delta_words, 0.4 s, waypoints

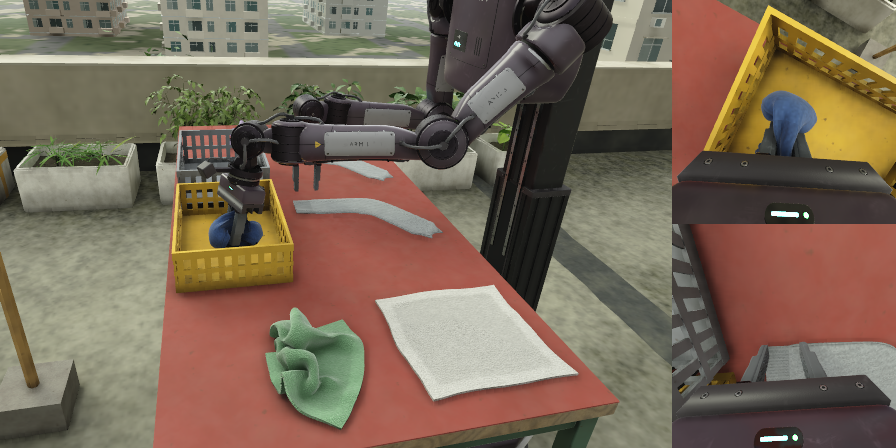R -52 549 1259, 0 100 0, 97 0 24, 43. L -187 519 908, -19 97 -15, -59 1 81, 15. Base. Camera 1391, 2 47 88, 100 -5 0

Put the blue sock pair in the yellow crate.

R right 0 tipaway 0 L left 1 down 41 tipaway 0 close 7 B500500500
